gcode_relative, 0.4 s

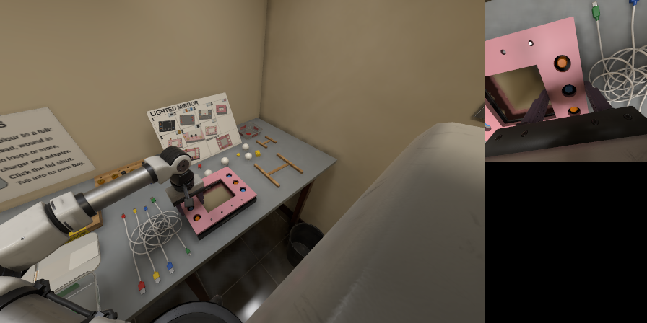R 632 -126 54, 2 -1 -100, 0 100 -1, 67. Base. Head -38 40. Camera 237 -52 574, 60 -47 -65, -62 -79 0

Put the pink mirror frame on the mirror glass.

G91 G1 X0.6 Y0.6 Z-9.8 A0.0 B0.0 C0.0 S56.6
